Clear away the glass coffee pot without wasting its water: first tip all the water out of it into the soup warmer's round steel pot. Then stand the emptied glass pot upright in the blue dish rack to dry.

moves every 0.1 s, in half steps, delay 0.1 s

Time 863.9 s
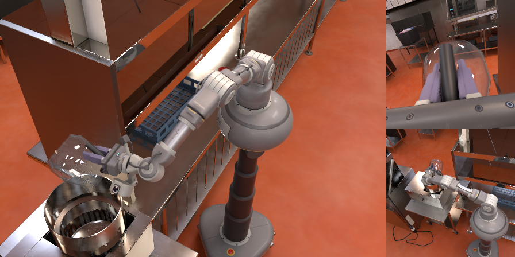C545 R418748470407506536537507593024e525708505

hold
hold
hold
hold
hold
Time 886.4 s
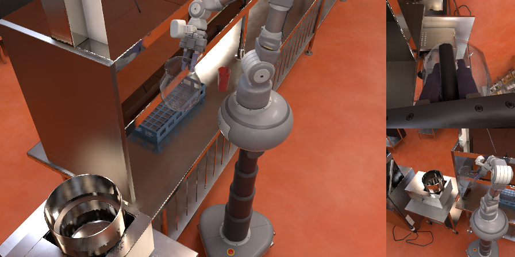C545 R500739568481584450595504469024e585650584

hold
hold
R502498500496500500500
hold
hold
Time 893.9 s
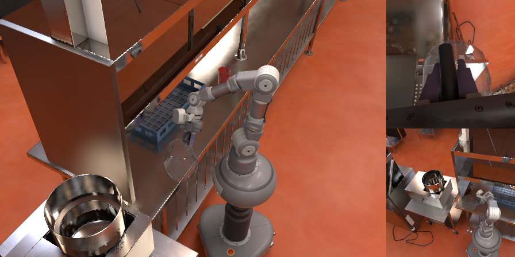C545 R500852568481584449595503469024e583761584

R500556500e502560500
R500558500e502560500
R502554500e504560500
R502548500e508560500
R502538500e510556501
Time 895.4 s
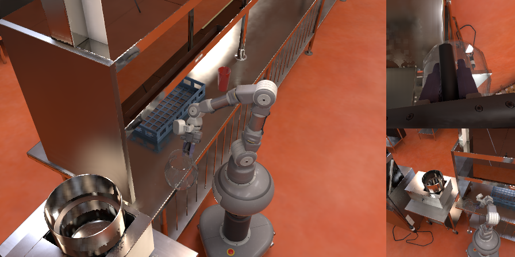C545 R500869568481584449595503469024e584780584

hold
hold
hold
hold
hold
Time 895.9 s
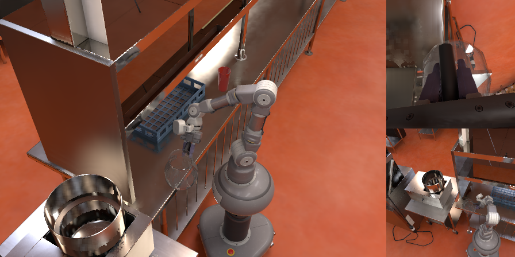C545 R500869568481584449595503469024e584780584

hold
hold
hold
hold
hold
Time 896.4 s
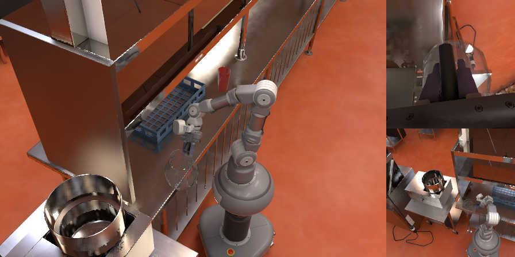C545 R500869568481584449595503469024e584780584

hold
hold
hold
hold
hold
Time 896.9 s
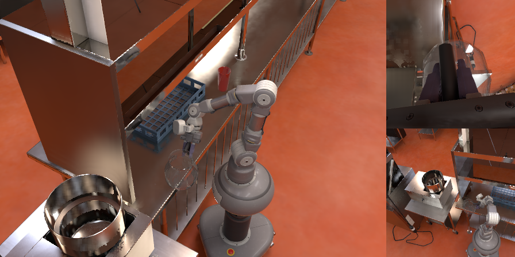C545 R500869568481584449595503469024e584780584

hold
hold
hold
hold
hold
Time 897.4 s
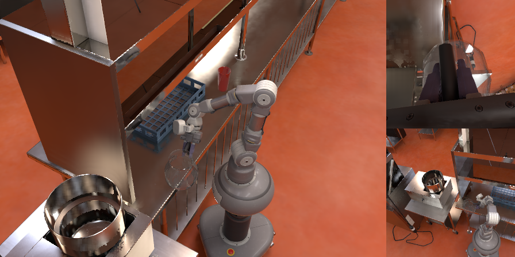C545 R500869568481584449595503469024e584780584

hold
hold
hold
hold
hold
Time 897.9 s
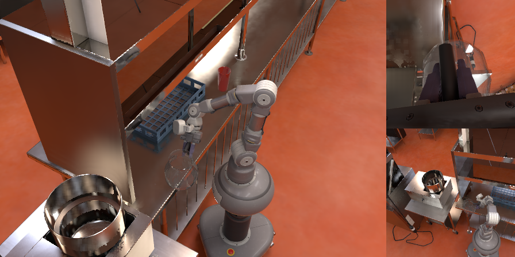C545 R500869568481584449595503469024e584780584

hold
hold
hold
hold
hold
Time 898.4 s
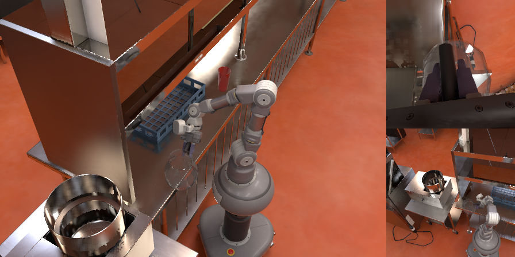C545 R500869568481584449595503469024e584780584

hold
hold
hold
hold
hold
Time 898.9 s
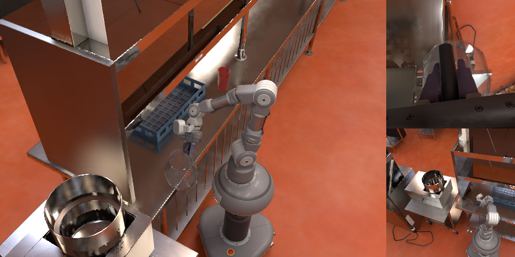C545 R500869568481584449595503469024e584780584

hold
hold
hold
hold
hold
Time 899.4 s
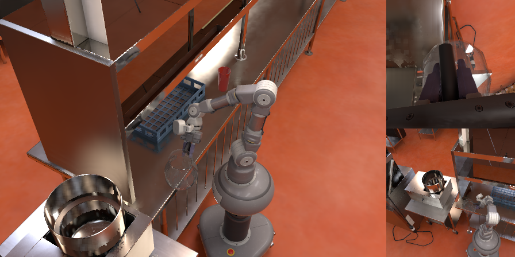C545 R500869568481584449595503469024e584780584

hold
hold
hold
hold
hold
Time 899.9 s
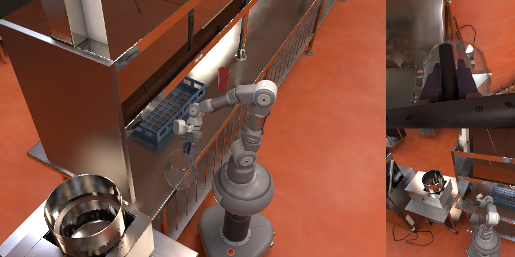C545 R500869568481584449595503469024e584780584

hold
R501496510494506502500
R503494524488512503500
R503492546480520507500
R504490568473528508500
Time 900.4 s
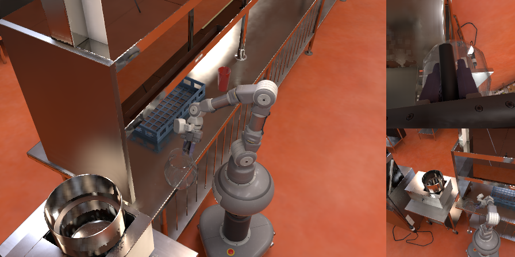C545 R500869570478582447594502465024e585780584

R498486590469538510500
R493484610467546512500
R482480627469552514500
R473478639471556514500
R463476642475556513500
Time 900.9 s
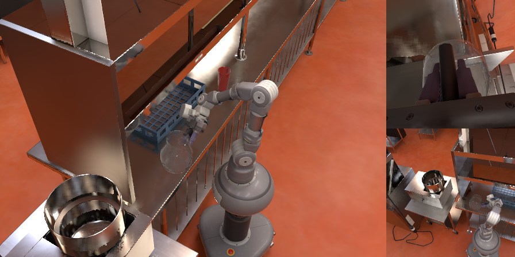C545 R499866589456567440581500441024e584780585

R455474644479556513500
R447472645485556511500
R441472645487556509500
R435476642492556505500
R431480640494556504500
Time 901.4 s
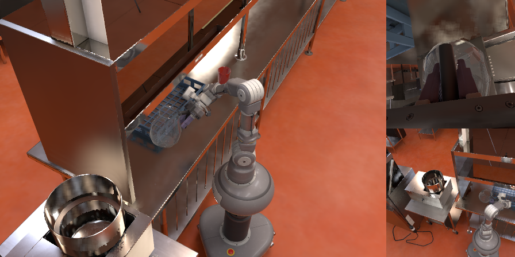C545 R489861617431556454553495415024e568779586

R427488640498556500500
R425496640502558496500
R424510636505558488500
R424524632505558482500
R427544618506558474500
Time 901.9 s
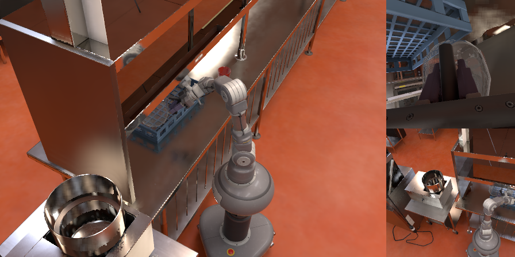C545 R475860645421559484516494401024e551781588

R434560604506554470500e390538495
R445572581506548468500
R458574560506538470500
R472570538503528476500
R483560521503518484500
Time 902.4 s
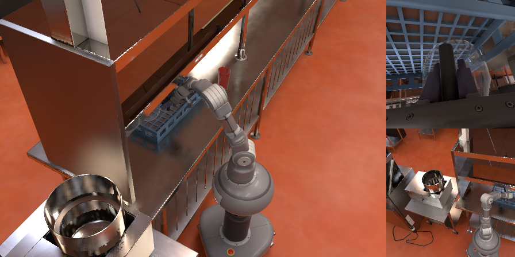C545 R465872662433574509484497401024e530789587

R492548507
R496538502500504496500
R498530500
R500522500500500500500
R500514500
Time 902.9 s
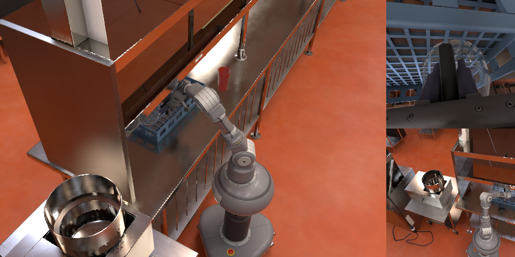C545 R463883665441579514476499403024e521793587

hold
R500500498502500504500
R500498498502500502500
R500498498
hold
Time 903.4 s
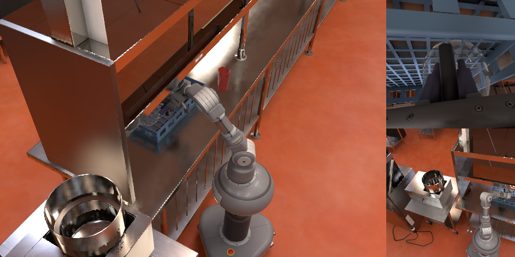C545 R463884665440579515476500403024e521794588

hold
hold
hold
hold
R500500500500500500528
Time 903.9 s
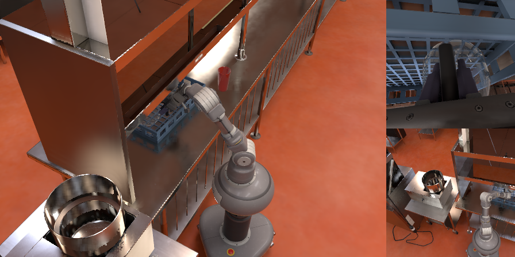C545 R463884665440579515476500403024e521794588

hold
hold
hold
hold
hold
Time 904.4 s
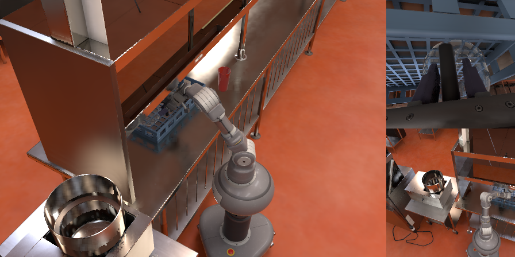C545 R463884665440579515476500403049e521794588

R502498500500500500540
R512490497500500500540
R526478494500500500521
R551460487
R573446482
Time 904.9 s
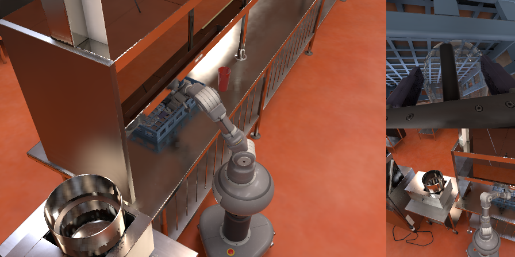C545 R465883665440579515475500403094e522793588

R598438476e608446477
R616440471e638442478
R622448469e659446486
R618458471
R598470476
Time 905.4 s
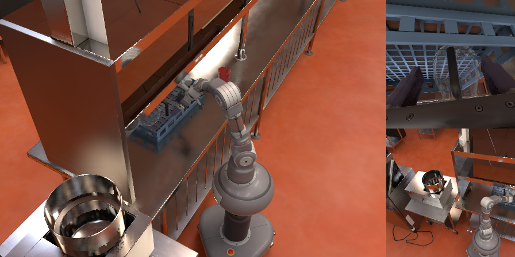C545 R484871660440578516475500403094e544783584

R575480483
R547488489
R524492495
hold
hold
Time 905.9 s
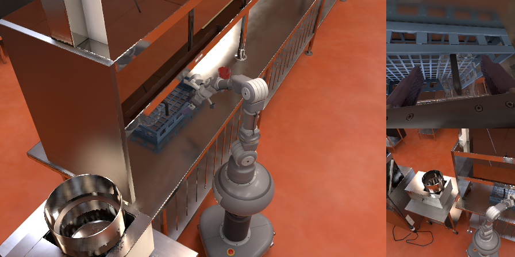C545 R496868657440579515476500403094e573779588

hold
hold
hold
hold
hold
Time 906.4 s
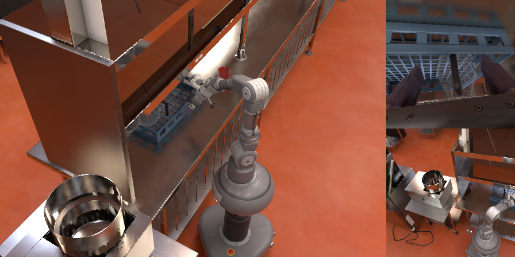C545 R497868657440579515476500403094e574779588

hold
hold
hold
hold
hold
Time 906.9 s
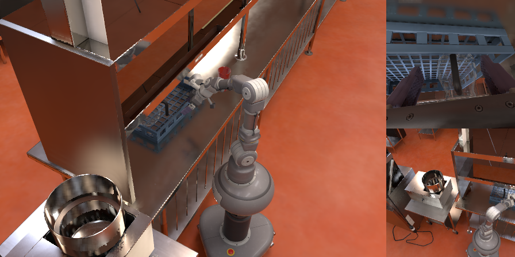C545 R497868657440579515476500403094e574779588

hold
hold
hold
hold
hold
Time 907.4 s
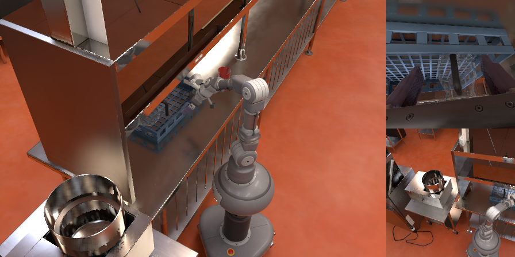C545 R497868657440579515476500403094e574779588

hold
hold
hold
hold
hold
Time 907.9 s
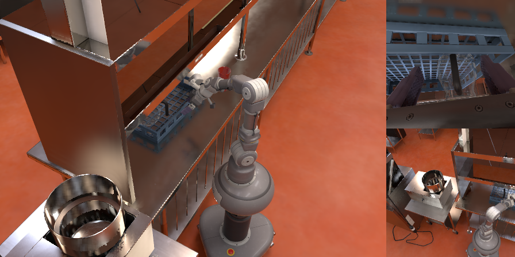C545 R497868657440579515476500403094e574779588

hold
hold
hold
hold
hold
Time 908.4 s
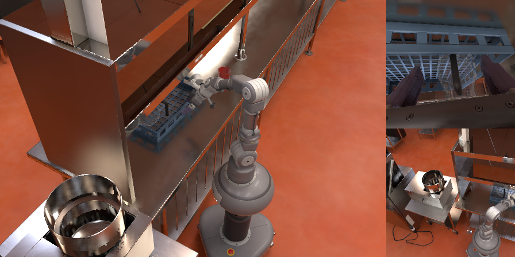C545 R497868657440579515476500403094e574779588

hold
hold
hold
hold
hold
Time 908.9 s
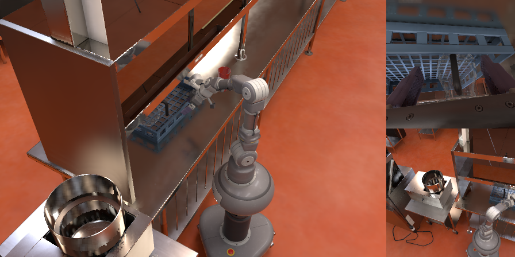C545 R497868657440579515476500403094e574779588

hold
hold
hold
hold
hold
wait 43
done
